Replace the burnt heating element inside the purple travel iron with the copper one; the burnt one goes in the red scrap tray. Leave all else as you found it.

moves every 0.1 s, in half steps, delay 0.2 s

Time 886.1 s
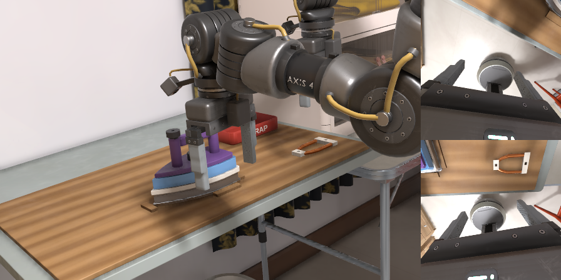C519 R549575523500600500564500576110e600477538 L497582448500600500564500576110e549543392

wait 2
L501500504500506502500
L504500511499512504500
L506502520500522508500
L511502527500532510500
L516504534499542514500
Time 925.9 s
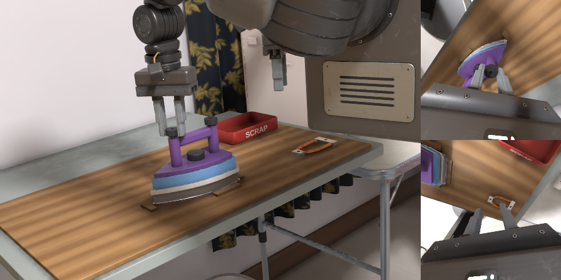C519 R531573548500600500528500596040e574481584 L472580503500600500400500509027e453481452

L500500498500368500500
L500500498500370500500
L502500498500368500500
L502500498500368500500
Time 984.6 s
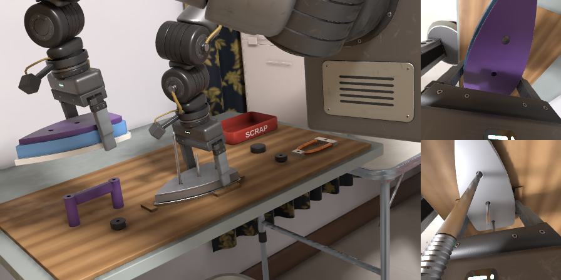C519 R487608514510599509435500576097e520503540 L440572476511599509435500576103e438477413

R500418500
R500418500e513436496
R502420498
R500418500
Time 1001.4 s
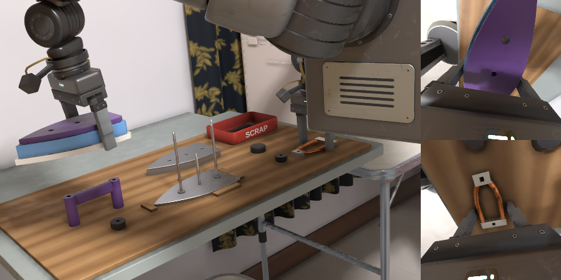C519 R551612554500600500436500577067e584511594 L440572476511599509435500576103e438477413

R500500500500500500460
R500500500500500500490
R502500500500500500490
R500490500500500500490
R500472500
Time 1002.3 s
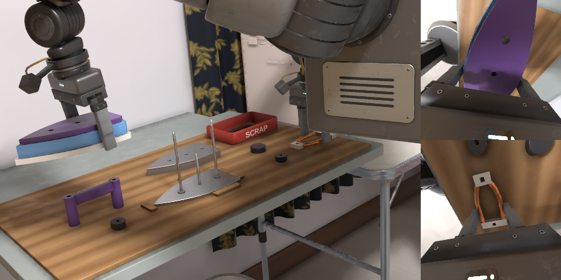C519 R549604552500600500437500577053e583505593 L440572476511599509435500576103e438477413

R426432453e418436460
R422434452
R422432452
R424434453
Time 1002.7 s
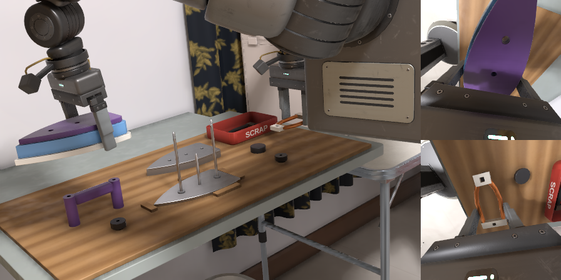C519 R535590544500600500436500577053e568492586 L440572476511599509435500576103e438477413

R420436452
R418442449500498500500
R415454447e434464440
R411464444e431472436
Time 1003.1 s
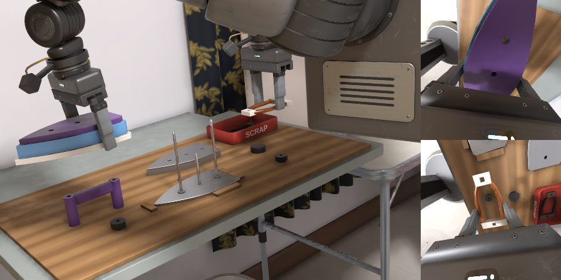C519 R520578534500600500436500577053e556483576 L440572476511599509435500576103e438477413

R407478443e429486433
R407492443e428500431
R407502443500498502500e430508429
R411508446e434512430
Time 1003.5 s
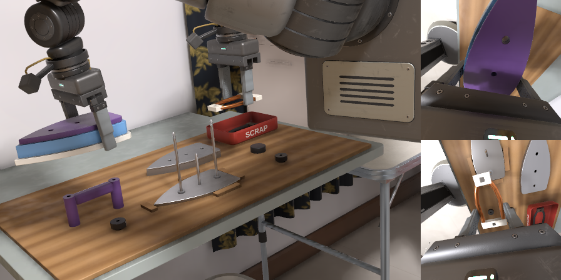C519 R501573523501600500436500577053e542480562 L440572476511599509435500576103e438477413

R426510453
R444512465
R467508479
R485504491
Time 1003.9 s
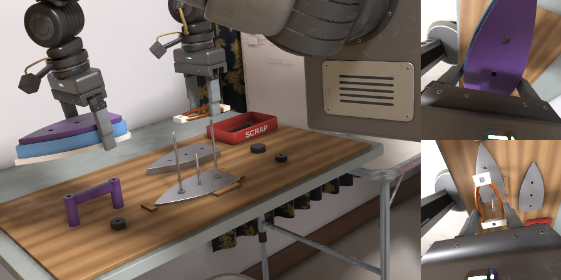C519 R486575513500600500435500576053e530483550 L440572476511599509435500576103e438477413

hold
hold
hold
R502504500500500502500
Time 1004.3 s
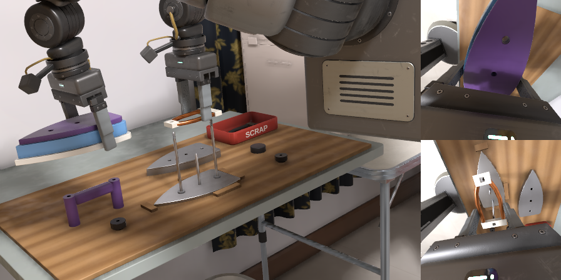C519 R484575512500600500435500576053e529483548 L440572476511599509435500576103e438477413

R502508502498500502500
R502512502498500502500
R502512502
R502512500
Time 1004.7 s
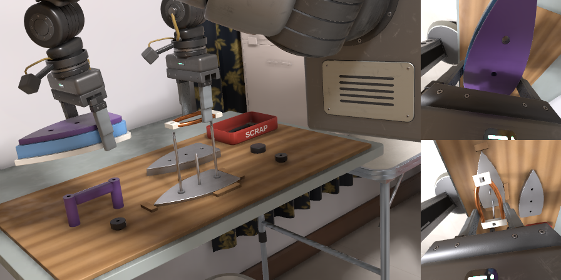C519 R484577512499600499435500576053e529485550 L440572476511599509435500576103e438477413

R500510500
R500506500
hold
hold
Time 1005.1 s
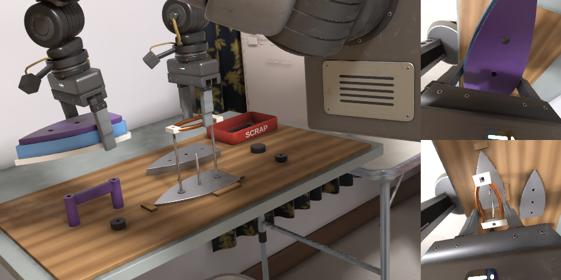C519 R484579513499600499435500576053e529486550 L440572476511599509435500576103e438477413

R502504498
R502508498
R500512500
R500512500
R500512500
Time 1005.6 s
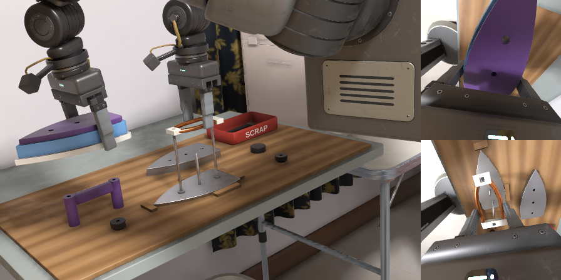C519 R485580512499600499435500576053e529487550 L440572476511599509435500576103e438477413

R500510500
hold
hold
hold
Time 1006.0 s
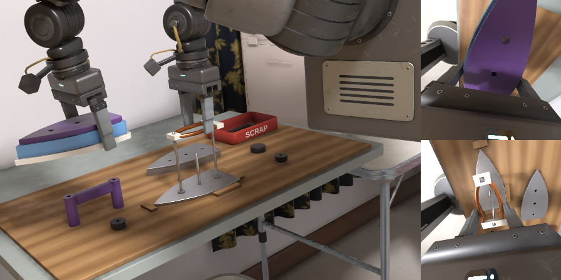C519 R484582513499600499435500576053e528489550 L440572476511599509435500576103e438477413

R502520498
R502540500
R502560500
R500568500e488544498
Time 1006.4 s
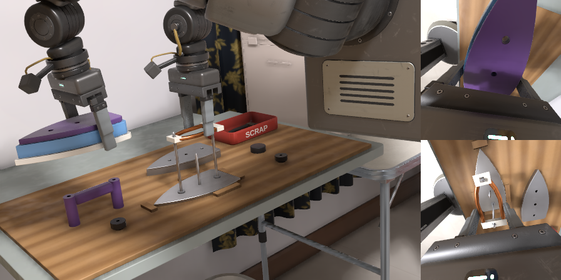C519 R485586512499600499435500576053e528491550 L440572476511599509435500576103e438477413

R500574500e488550498
R500572500e489548496
R500564500
R502558500
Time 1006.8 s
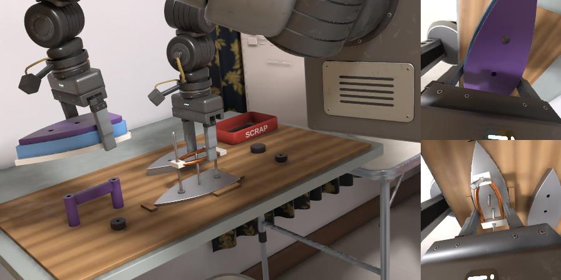C519 R485600512499600499435500576053e525501550 L440572476511599509435500576103e438477413

R502544498
R500528500
R500512500
hold
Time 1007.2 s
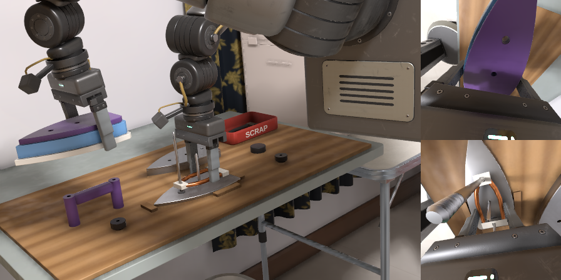C519 R485609512499600499435500576053e524508549 L440572476511599509435500576103e438477413

hold
hold
R500498500500500500540
R500498500500500500540
R500496500500500500540
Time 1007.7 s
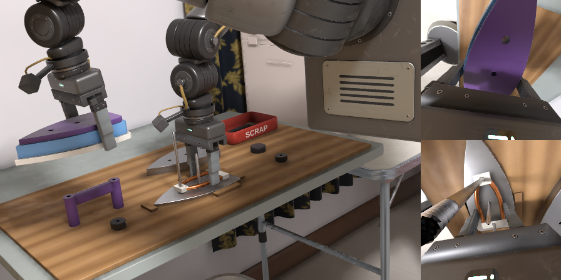C519 R485610512499600499435500576053e524508549 L440572476511599509435500576103e438477413

R502492500500500500537
R502480500
R500464500
R500434500
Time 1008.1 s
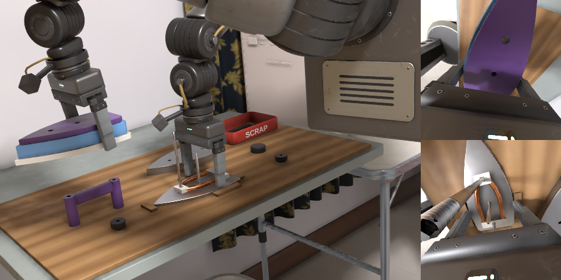C519 R485609512499600499435500576104e524507549 L440572476511599509435500576103e438477413

R500408502e513430505
R500394508e519418506
R499390518
R495398538500500498500
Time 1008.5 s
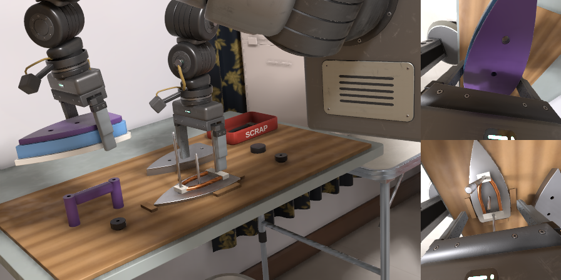C519 R485595513499600499435500576110e527495550 L440572476511599509435500576103e438477413

R490410559
R486438585502502498500
R482468601
R483502607
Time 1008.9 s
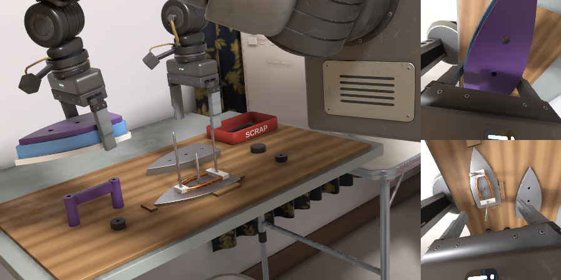C519 R483576521499600499435500576110e533483554 L440572476511599509435500576103e438477413

R484528605e510518522
R487558589
R488580573500502500500
R491592557
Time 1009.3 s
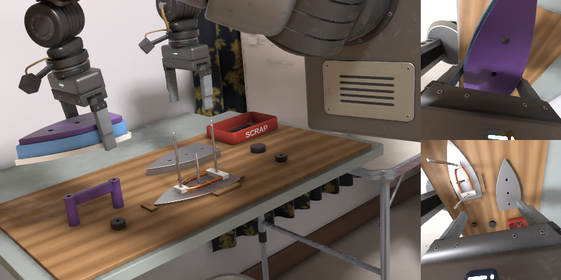C519 R480577542500600500436500577110e535486559 L440572476511599509435500576103e438477413

R493592547
R493572535
R495552524
R498526512
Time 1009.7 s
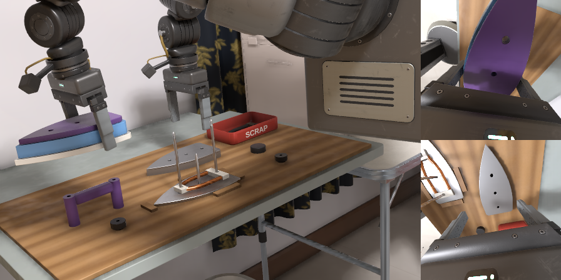C519 R478594553500600499436501577110e533499561 L440572476511599509435500576103e438477413

hold
hold
hold
hold
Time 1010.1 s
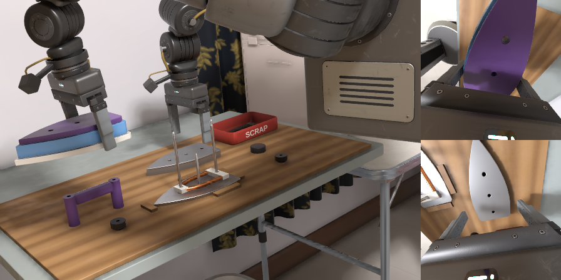C519 R477599555500600500436500577110e533502561 L440572476511599509435500576103e438477413

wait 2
R504516503511500488500
R505534505519500477500
R502550500516500481500
R500554500508500491500
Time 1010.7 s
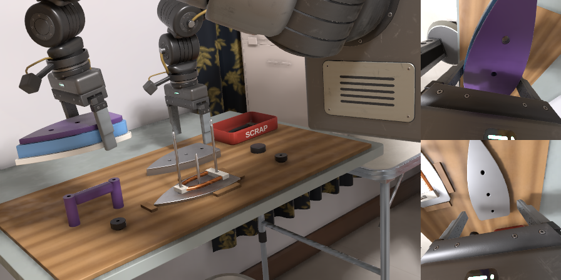C519 R478602556507600505436500577110e528504555 L440572476510599509435500576103e438477413

R502546500
R504530503
R502514500
hold
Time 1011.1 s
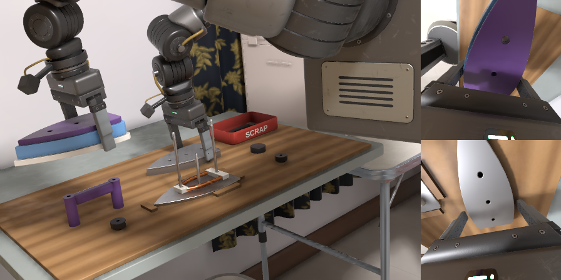C519 R478611556511599509436500577110e525511551 L440572476511599509435500576103e438477413

hold
hold
hold
R502500500500500500460
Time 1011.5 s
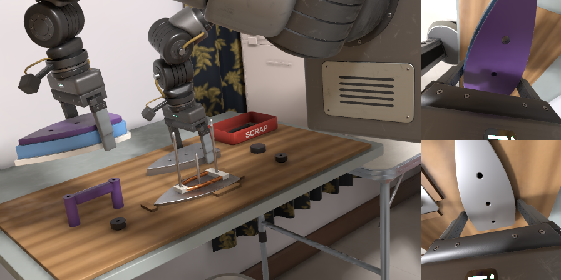C519 R478612556510599509436500577110e525512550 L440572476511599509435500576103e438477413

R500500500500500500460
R500500500500500500460
hold
R502498500500500500460
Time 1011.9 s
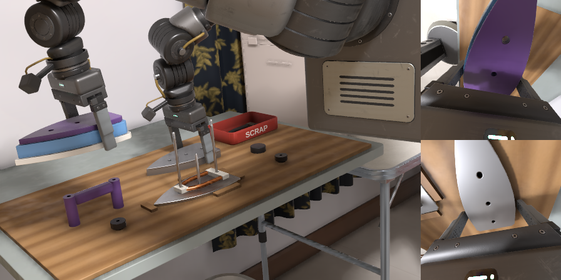C519 R478612556510599509436500577097e525512550 L440572476511599509435500576103e438477413

R502498500500500500490
R500490500500500500490
R500472500500500500490
R500446498
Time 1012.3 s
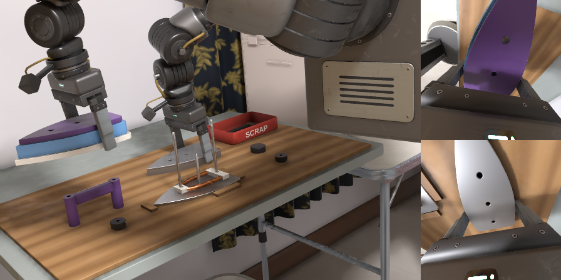C519 R478611556511599509436500577097e525512550 L440572476511599509435500576103e438477413

R501420494
R503404486
R506396479
R508396467
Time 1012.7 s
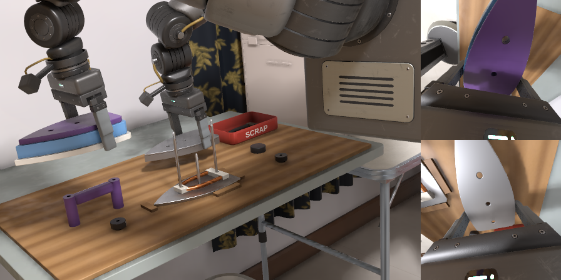C519 R478598555510599509436500577097e527502552 L440572476511599509435500576103e438477413

R511402453e512422488
R514412440e510422480
R516426426e507432475
R519448412500498500500e502442468
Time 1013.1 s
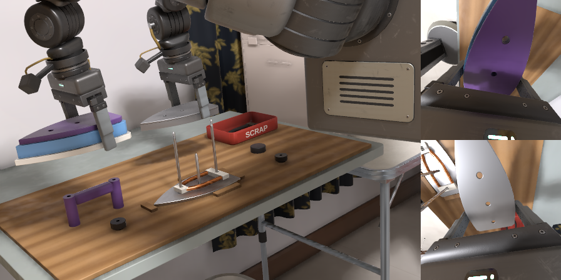C519 R480579546510599509436500577097e529487551 L440572476511599509435500576103e438477413

R521472402e497458465
R522494398
R519506400
R518510418498498500500
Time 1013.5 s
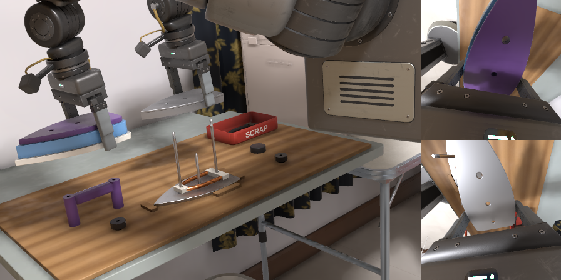C519 R484572528510599510436499577097e529478544 L440572476511599509435500576103e438477413

R514512438
R510508461
hold
hold
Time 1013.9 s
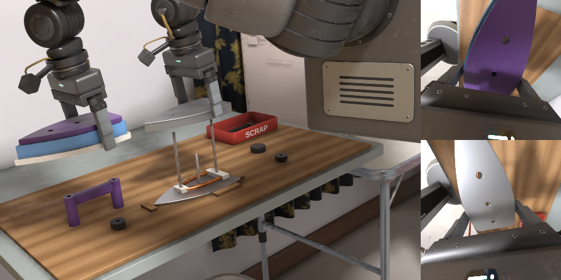C519 R487574515510599509435500576097e526480540 L440572476511599509435500576103e438477413

hold
R498510500
R498522498500502500500
R498526498
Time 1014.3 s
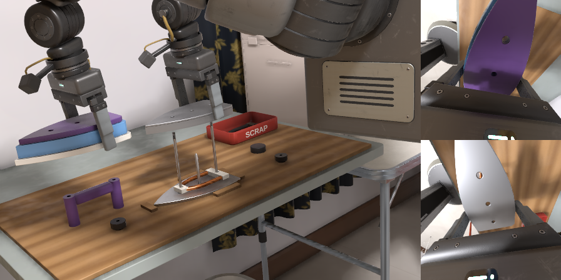C519 R487575514510599509435500576097e526480540 L440572476511599509435500576103e438477413

R498522500
R500516500
R500512498
R500510500
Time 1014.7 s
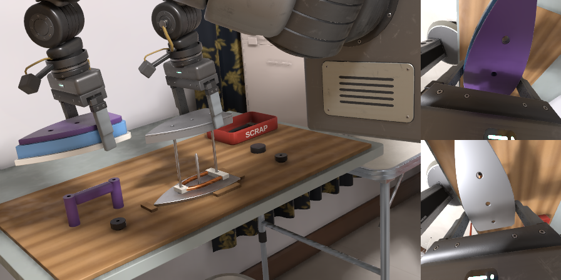C519 R486580514511599509436500577097e525484540 L440572476511599509435500576103e438477413

R500510500
hold
R502502500
hold
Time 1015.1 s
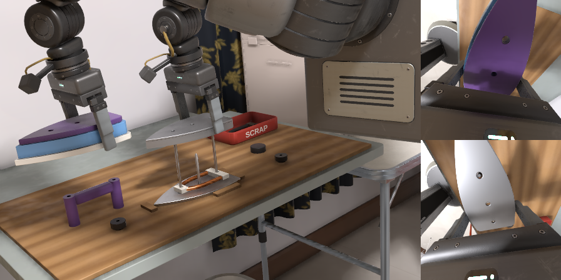C519 R486582514511599509436500577097e524485540 L440572476511599509435500576103e438477413

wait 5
R500502500
R500506500
R500510498
R500512498
